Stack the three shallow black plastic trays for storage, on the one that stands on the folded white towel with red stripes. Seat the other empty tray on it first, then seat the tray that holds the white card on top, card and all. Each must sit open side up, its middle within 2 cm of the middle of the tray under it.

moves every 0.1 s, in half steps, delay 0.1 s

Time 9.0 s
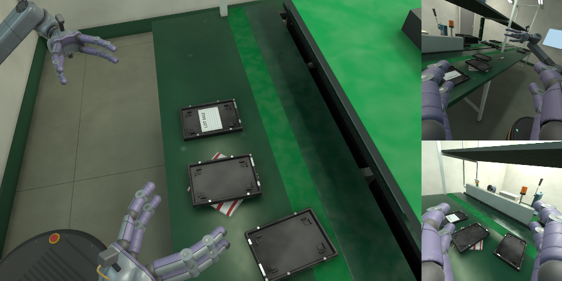C554 R479641310561507579579483441151t522413676i522587676m478587676r478413676e349692257 L394660443570507429431481430151t522588676i522412676m478412676r478588676e269675419

hold
R511508503498504504500
R529522506493508508500
R549540509489514513500
R567554512486518520500
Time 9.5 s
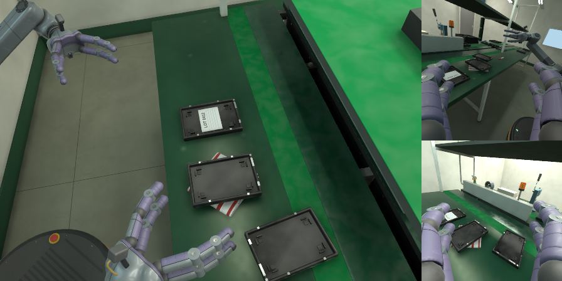C554 R485646311565514575576485437151t522413676i522587676m478587676r478413676e352692254 L394660443570507429431481430151t522588676i522412676m478412676r478588676e269675419

R575560514485522525500
R578562515485524525500e568492470
R580564514485526525500e576496483
R581564515486526527500e584496493
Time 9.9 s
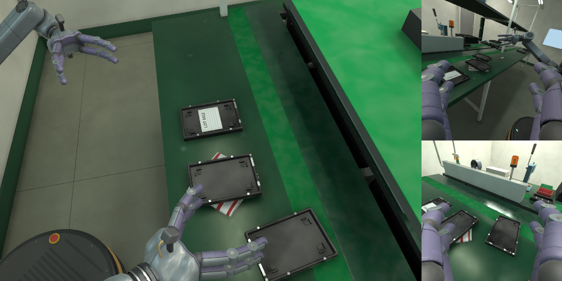C554 R503660314572534561567491426151t522413676i522587676m478587676r478413676e367690248 L394660443570507429431481430151t522588676i522412676m478412676r478588676e269675419

R579566516487526529500e589496502
R579566516488526528500e592496511
R578566515488526528500e592494518
R578568515488526528500e591490526
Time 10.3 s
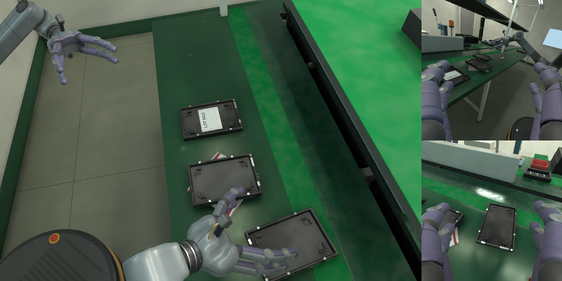C554 R520676317572554543554496416151t522413676i522587676m478587676r478413676e386689250 L394660443570507429431481430151t522588676i522412676m478412676r478588676e269675419

R576570516490524527500e588488532
R572570516492524526500e583486535
R556560513494520522500e566488533
R538546510497514515500
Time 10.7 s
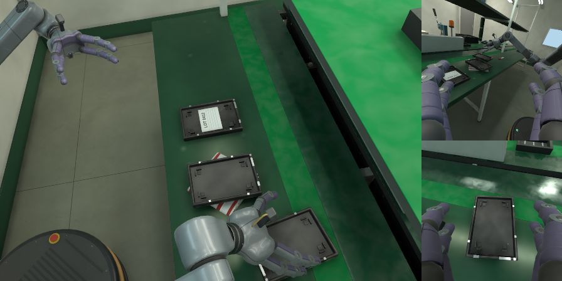C554 R534690320567568529540499409151t522413676i522587676m478587676r478413676e400687255 L394660443570507429431481430151t522588676i522412676m478412676r478588676e269675419

R521528504498510508500
R507512500
hold
R498500501
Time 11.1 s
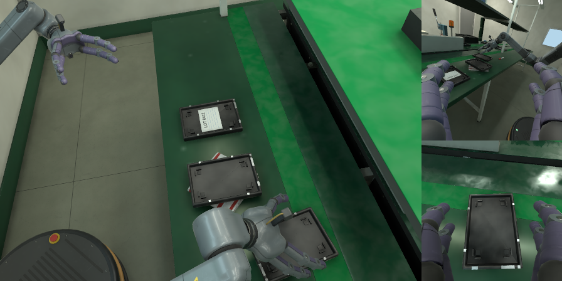C554 R538695321565572524535500406151t522413676i522587676m478587676r478413676e406686259 L394660443570507429431481430151t522588676i522412676m478412676r478588676e269675419

hold
hold
R506514503
R513530506501498502500
R513544506
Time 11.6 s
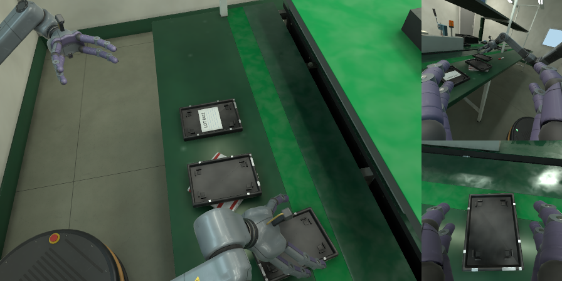C554 R539698322565572525536500407151t522413676i522587676m478587676r478413676e407686259 L394660443570507429431481430151t522588676i522412676m478412676r478588676e269675419

R512546505e494508510
R505540501e491508512
R501528502
R498516501
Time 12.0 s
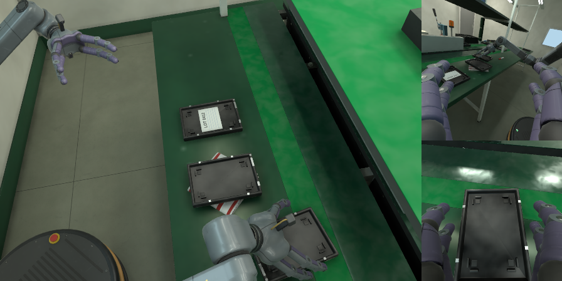C554 R541706322564572525536500407151t522413676i522587676m478587676r478413676e406687261 L394660443570507429431481430151t522588676i522412676m478412676r478588676e269675419

hold
hold
R500498500
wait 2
R500502500t500508500i500492500m500492500r500508500
R500504500500502500500t500512500i500488500m500488500r500512500
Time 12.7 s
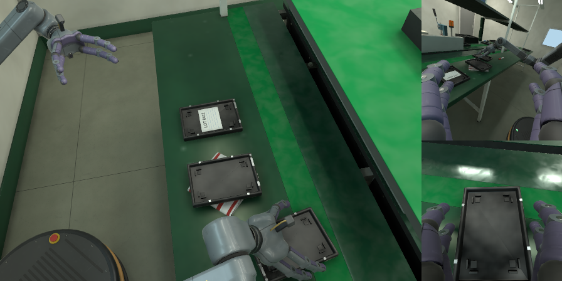C554 R541708322565572525536500407151t522413676i522587676m478587676r478413676e405687261 L394660443570507429431481431151t522588676i522412676m478412676r478588676e269675419

Rt500511500i500489500m500489500r500511500
Rt500502500i500501500m500501500r500499500
R499500498t500498501i500499502m500496502r500503502
Rt500500502i500494503m500491503r500508503
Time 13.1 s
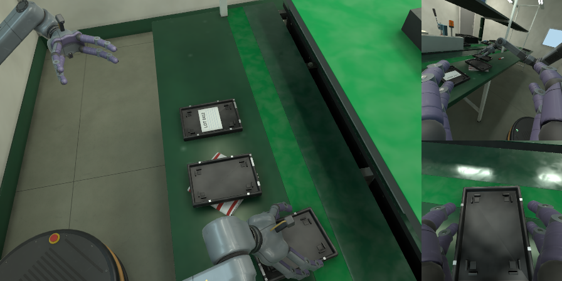C554 R541708322565572525535500406137t522422677i522579677m478579676r478421676e405687261 L394660443570507429431481431151t522588676i522412676m478412676r478588676e269675419

Rt500505501i500488502m500488502r500512502
hold
R500502500
hold
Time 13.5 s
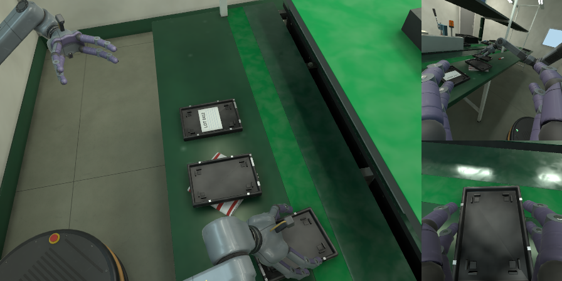C554 R541708322565572525535500406121t522427678i522567679m478577677r478423677e405687261 L394660443570507429431481430151t522588676i522412676m478412676r478588676e269675419

hold
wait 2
R498480501e511490482
R496458505499502498500e520478467
R485436518499502498500
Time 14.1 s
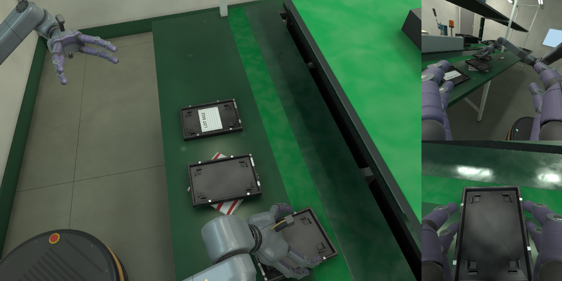C554 R540706322565572524535500406120t522427678i522567679m478577676r478423677e406687260 L394660443570507429431481431151t522588676i522412676m478412676r478588676e269675419

R469426534500504500500e521478481
R452434553500506500500e524472474
R440450567500506500500e530462464
R433468576500506500500e539450459
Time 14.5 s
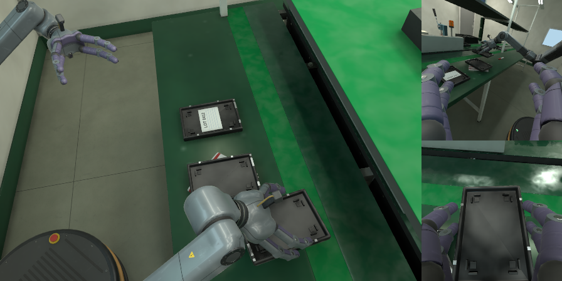C554 R532692331566572521531500405120t522427678i522567679m478577676r478423677e410682254 L394660443570507429431481431151t522588676i522412676m478412676r478588676e269675419

R430482578501508502500e550438462
R426492580501508502500e557432471
R427498582500506500500e565426485
R429504581500506500500e571422503
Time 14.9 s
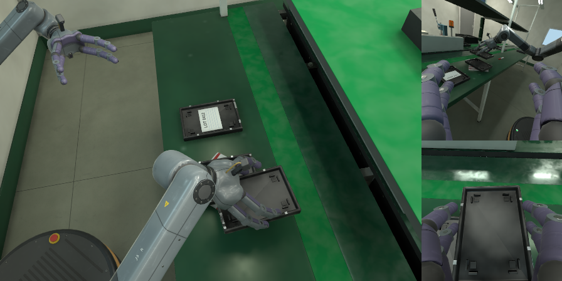C554 R517689348568571517525500403120t522427678i522567679m478577676r478423677e420669246 L394660443570507429431481431151t522588676i522412676m478412676r478588676e269675419

R430508578501508502500e571426519
R435514570501506502500e559446533
R446520559499506503500e536484542
R461526541e520500535
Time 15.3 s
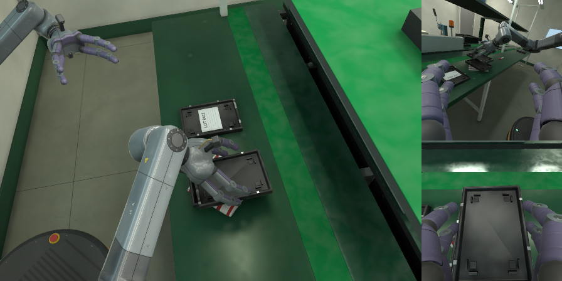C554 R502692364569571513519499402120t522427678i522567679m478577676r478423677e435654250 L394660443570507429431481430151t522588676i522412676m478412676r478588676e269675419

R477526525501502502500e513496518
R492518509e507494505
hold
hold
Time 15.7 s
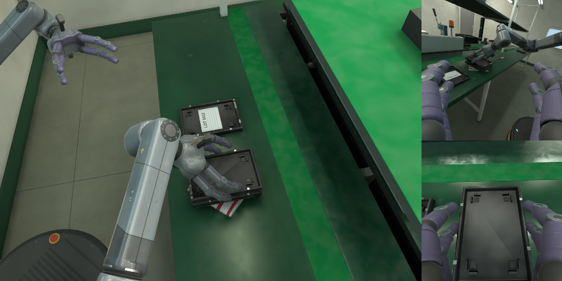C554 R498697369569572511517499401120t522427678i522567679m478577676r478423677e438654255 L394660443570507429431481431151t522588676i522412676m478412676r478588676e269675419

hold
hold
hold
hold
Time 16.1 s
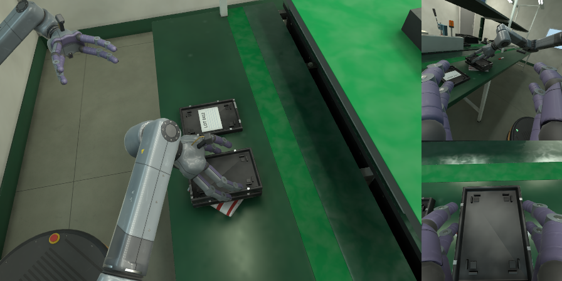C554 R498697369569572512517499402120t522427678i522567679m478577676r478423677e438654255 L394660443570507429431481430151t522588676i522412676m478412676r478588676e269675419

hold
hold
hold
hold
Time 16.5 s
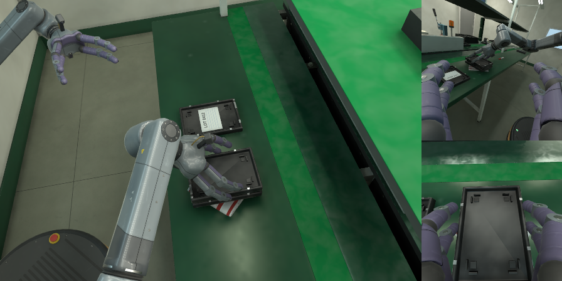C554 R498697369568572512518499402120t522427678i522567679m478577676r478423677e438654255 L394660443570507429431481430151t522588676i522412676m478412676r478588676e269675419

R497504499
R497510499
R498512501
R498508501
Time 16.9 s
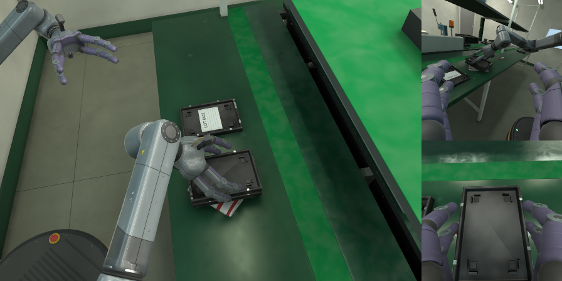C554 R498698369568572512518499402120t522427678i522567679m478577676r478423677e438654255 L394660443570507429431481430151t522588676i522412676m478412676r478588676e269675419

R498504501
hold
R499504498
hold
R500502500
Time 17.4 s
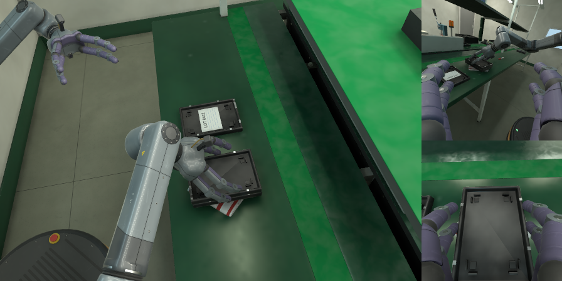C554 R498699369569572512518500402120t522427678i522567679m478577676r478423676e438655255 L394660443570507429431481431151t522588676i522412676m478412676r478588676e269675419

R500502500
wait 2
Rt500496500i500506500m500495502r500505502
Rt500489500i500515499m500504501r500496501
Rt500487499i500519498m500510500r500490500
Rt500490498i500515497m500510499r500490499
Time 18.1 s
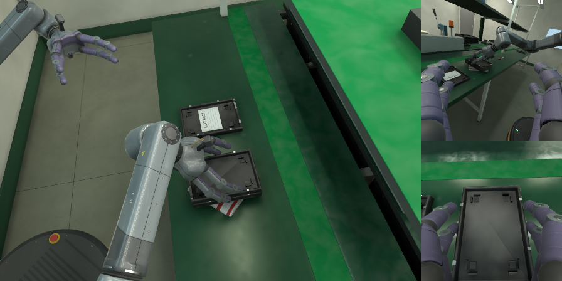C554 R497699369568572512518500402131t522423678i522573679m478578677r478421677e438655255 L394660443570507429431481430151t522588676i522412676m478412676r478588676e269675419

Rr500494499
Rt500498499m500501499
hold
hold
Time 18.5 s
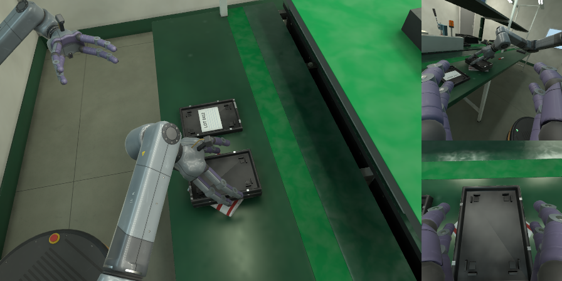C554 R498700369568572512518499402151t522413676i522588676m478587676r478412676e438655255 L394660443570507429431481430151t522588676i522412676m478412676r478588676e269675419

hold
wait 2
R492478502
R484454509
R477438527
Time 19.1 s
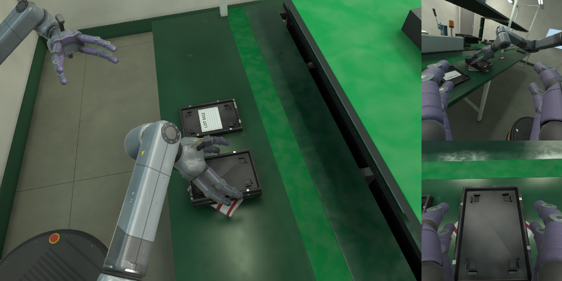C554 R496696369569572512518499402151t522413676i522588676m478587676r478412676e438654256 L394660443570507429431481430151t522588676i522412676m478412676r478588676e269675419

R471438549
R469448574
R471464589e504544597
R473478597502498499500e504532602
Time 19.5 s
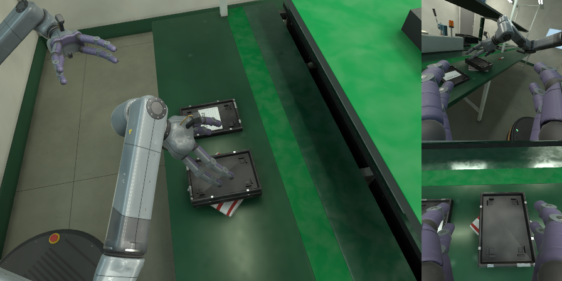C554 R491685379568572512517499402151t522413676i522588676m478587676r478412676e440658267 L394660443570507429431482430151t522588676i522412676m478412676r478588676e269675419

R474488598e513502594
R476494597e521478592
R478500601e520470590
R480510602e513472590
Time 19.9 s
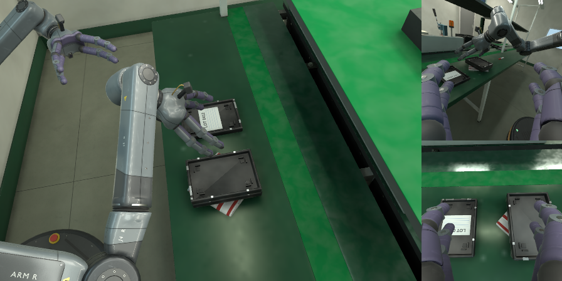C554 R485682400569572512518499402151t522413676i522588676m478587676r478412676e443660289 L394660443570507429431482430151t522588676i522412676m478412676r478588676e269675419

R484518600e506472587
R490532589e500476576
R496544576e496482560
R503548549e498484536
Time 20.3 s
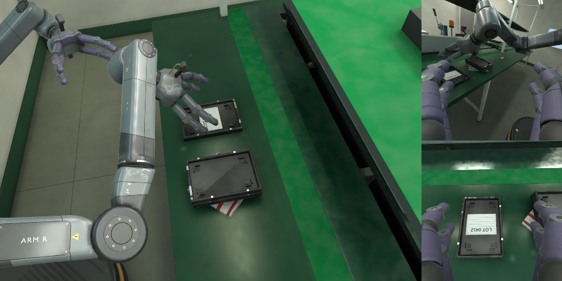C554 R481687424569571512518499402151t522413676i522588676m478587676r478412676e443653312 L394660443570507429431481430151t522588676i522412676m478412676r478588676e269675419

R507544524e503486512
R507530508503498501500e504492500
R504512500
hold
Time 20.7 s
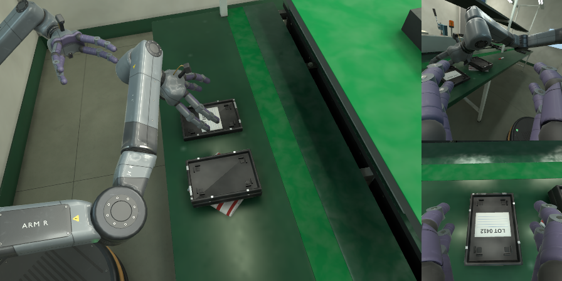C554 R482694430569571512518500402151t522413676i522588676m478587676r478412676e444651315 L394660443570507429431481430151t522588676i522412676m478412676r478588676e269675419

hold
R505516501e503494501
R515534503e505486504
R517544502500502500500e505486504
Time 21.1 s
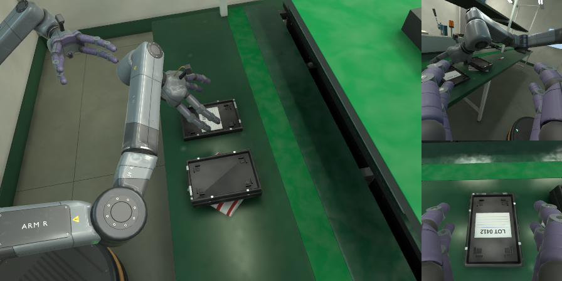C554 R483696430569571513519500402151t522413676i522588676m478587676r478412676e444650314 L394660443570507429431481430151t522588676i522412676m478412676r478588676e269675419

R514548501e506486506
R508542502e506484506
R504530500e505486504
R502516499e503492501
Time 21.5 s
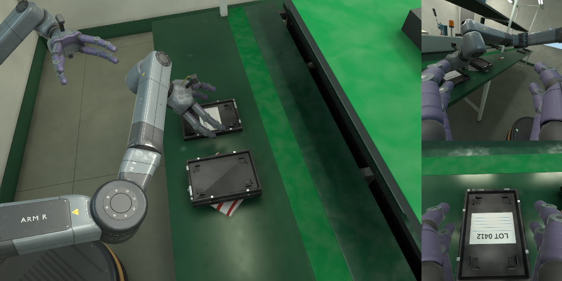C554 R486706430569571512517500402151t522413676i522588676m478587676r478412676e445647316 L394660443570507429431481431151t522588676i522412676m478412676r478588676e269675419

hold
hold
hold
Rt500509500i500491500m500491500r500509500
R500502500t500513500i500488500m500487500r500512500e504490502
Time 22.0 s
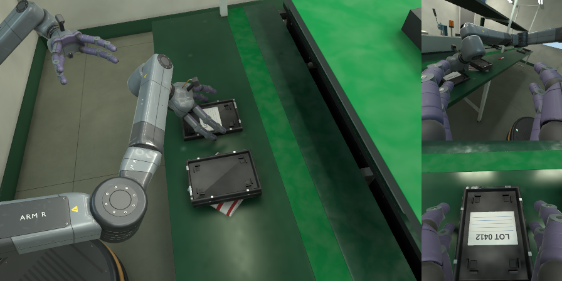C554 R487708430569571513518500402151t522413676i522588676m478587676r478412676e445646316 L394660443570507429431481431151t522588676i522412676m478412676r478588676e269675419

Rt500512500i500488500m500488500r500511499e505484504
R500502500i500496500m500501500r500503499
Rt500498500i500497500r500498500e504486502
Rt500497500
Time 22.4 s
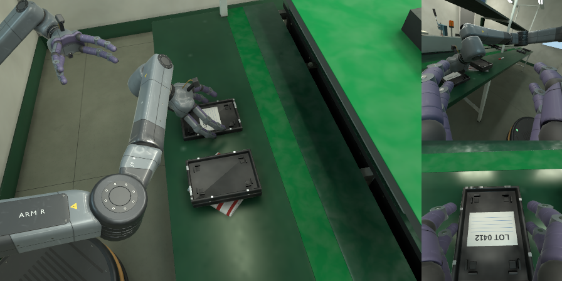C554 R486708430569571513518500402130t522426676i522575676m478579675r478422675e446643317 L394660443570507429431481430151t522588676i522412676m478412676r478588676e269675419

Rt500500499e505486504
Rt500500501i500498500m500496501r500505501
Rt500504501i500493501m500491502r500511502
Rt500502500i500500499m500495500r500505500
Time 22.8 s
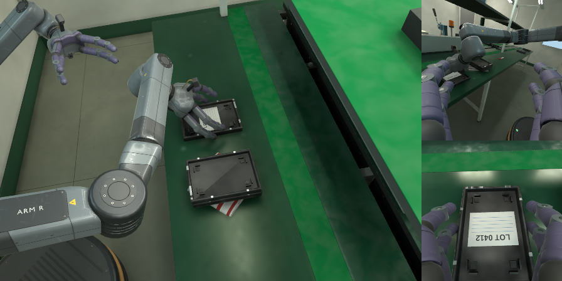C554 R487708430569571513518500402129t522425676i522573676m478580676r478420676e447641317 L394660443570507429431481431151t522588676i522412676m478412676r478588676e269675419

Rt500501500i500498501m500498501r500502501
Rt500502501i500495501m500493502r500507502
Rt500505501i500490502m500489503r500511503
Ri500491501
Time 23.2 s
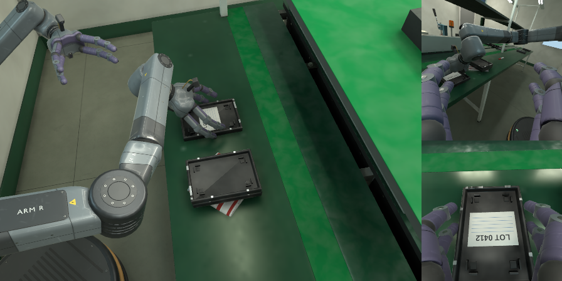C554 R487708430569571513518500402122t522427677i522568677m478578676r478423676e447641317 L394660443570507429431481430151t522588676i522412676m478412676r478588676e269675419

R499498498
R501480497
R501456495
R503428485
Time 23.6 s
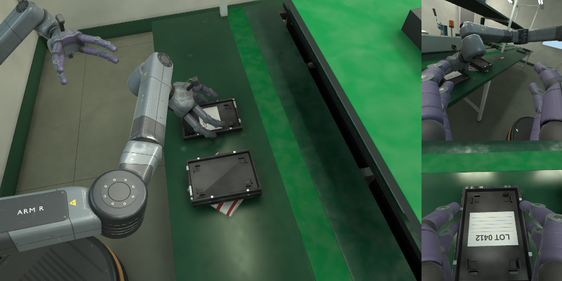C554 R487706430569571512518500402111t522431677i522561678m478578677r478423677e447641317 L394660444570507429431481431151t522588676i522412676m478412676r478588676e269675419

R506416466
R510420441
R514432420
R517452402
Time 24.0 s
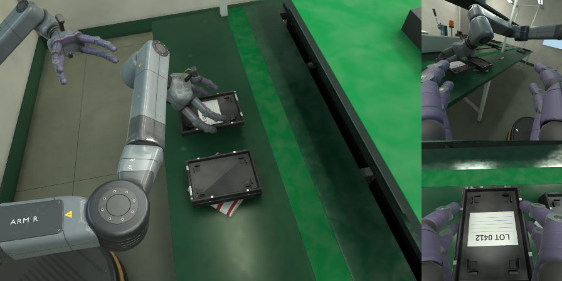C554 R489688418569571513518501402111t522431677i522561678m478578677r478423677e453633303 L394660443570507429430481431151t522588676i522412676m478412676r478588676e269675419

R519470394
R518486392
R518496392
R519502389
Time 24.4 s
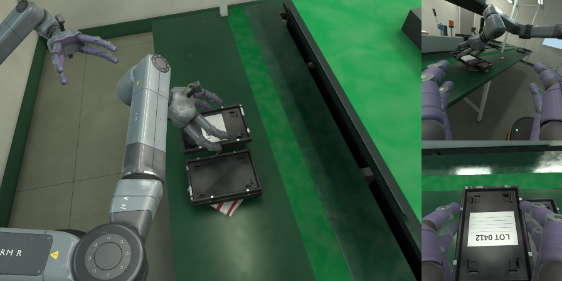C554 R492684398569571513518501402111t522431677i522561678m478578677r478423677e455629286 L394660443570507429430481431151t522588676i522412676m478412676r478588676e269675419

R517508390
R516514400
R514522413
R510526441
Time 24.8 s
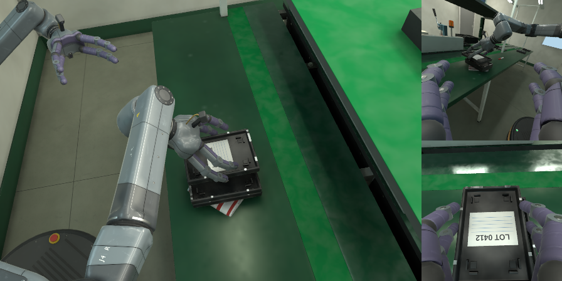C554 R497687373569571513518501402111t522432677i522561678m478578677r478423677e451621259 L394660443570507429430481431151t522588676i522412676m478412676r478588676e269675419

R504528467
R502518487
hold
R500498500
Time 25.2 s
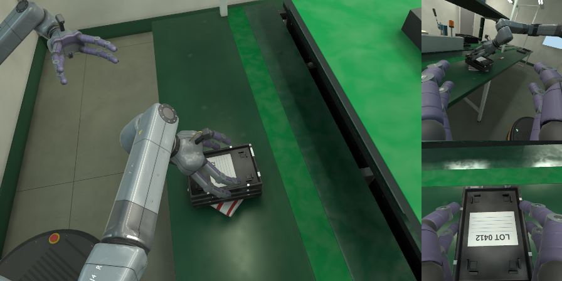C554 R498691369569571513518500402111t522432677i522561678m478578677r478423677e449620256 L394660443570507429431481431151t522588676i522412676m478412676r478588676e269675419

hold
hold
R500504500
R500512500
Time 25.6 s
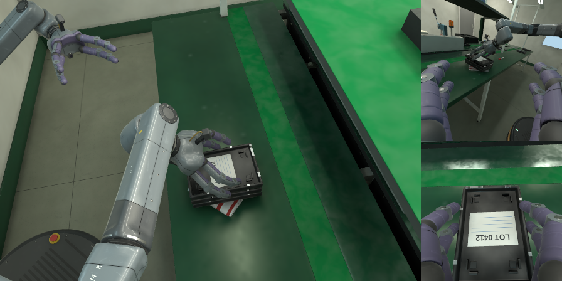C554 R498691368569571513518500402111t522432677i522561678m478578677r478423677e449620256 L394660443570507429431481431151t522588676i522412676m478412676r478588676e269675419

R499514498
R497510499498502501500
R498506501
R498504501500500500500
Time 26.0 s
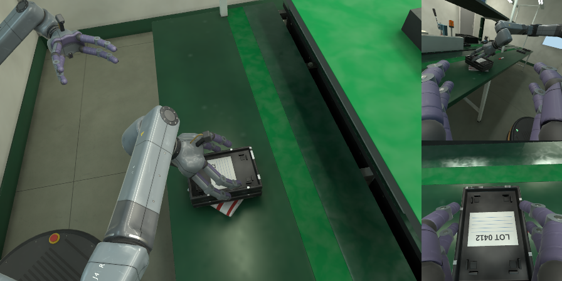C554 R498694368569572512517500401111t522432677i522561678m478578677r478423677e450621257 L394660443570507429431481430151t522588676i522412676m478412676r478588676e269675419

hold
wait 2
Rt500498500i500502500m500492502r500509502
Rt500491500i500512500m500499501r500501501
Rt500484499i500522499m500507500r500492500
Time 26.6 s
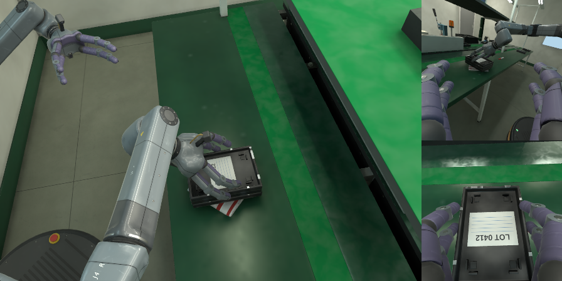C554 R497694368569571512517500401111t522431677i522561678m478578677r478423677e450621257 L394660443570507429431481430151t522588676i522412676m478412676r478588676e269675419

Rt500487499i500523498m500509499r500490499
Rt500492499m500509499r500491499
Rt500495499m500504499
Rr500499500
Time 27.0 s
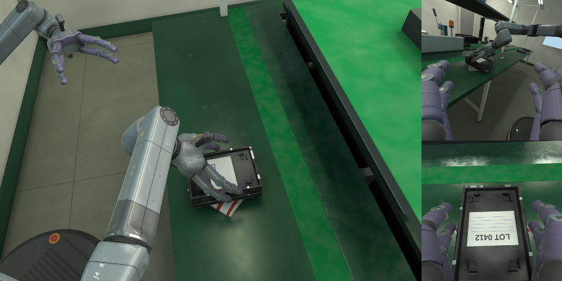C554 R497695368569572512517500401151t522415676i522586676m478588676r478413676e450621257 L394660443570507429431481430151t522588676i522412676m478412676r478588676e269675419

hold
Ri500501500
hold
R497492499
R494478497
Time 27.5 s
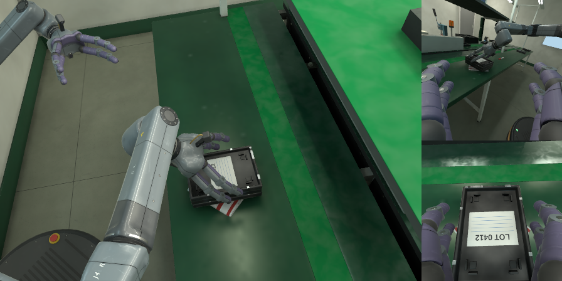C554 R497695368569572512517500401151t522412676i522588676m478588676r478412676e450621257 L394660443570507429431481430151t522588676i522412676m478412676r478588676e269675419

R487460489
R479442480
R475434466
R475432450
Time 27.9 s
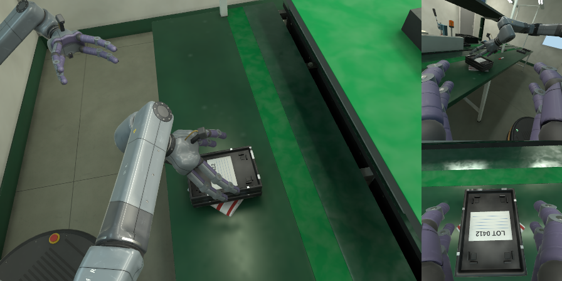C554 R495686366569571512517500402151t522412676i522588676m478588676r478412676e448618254 L394660443570507429431481431151t522588676i522412676m478412676r478588676e269675419

R478440439
R481450435
R485462442
R490474455e468484456
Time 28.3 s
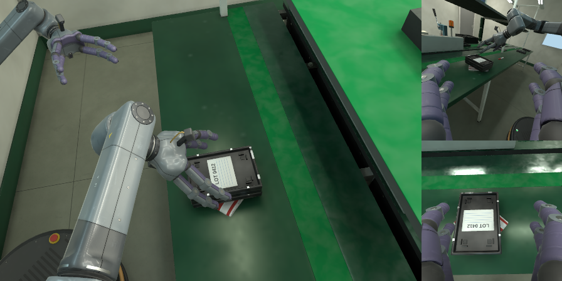C554 R489672352569571512517500402151t522412676i522588676m478588676r478412676e439608238 L394660443570507428430481431151t522588676i522412676m478412676r478588676e269675419

R496486472e480492477
R498494489
hold
hold
